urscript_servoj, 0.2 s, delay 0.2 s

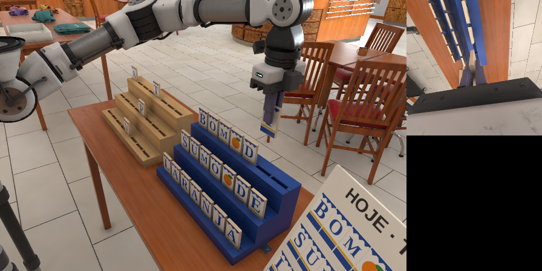R joints -3 111 88 75 70 97 17, 712 -345 306, 0 0 -100, 100 0 0, 7. Torso joints 661. Base. Camera 269 -709 592, 49 69 -52, 82 -57 2
servoj([-0.0593, 1.9435, 1.5420, 1.3049, 1.2182, 1.6959, 0.2948])
rq_move(238)
set_torso([0.661])
set_base([0.000, 0.000, 0.0000])

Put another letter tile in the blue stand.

servoj([-0.0751, 1.8533, 1.6069, 1.3891, 1.2890, 1.5847, 0.2571])
rq_move(254)
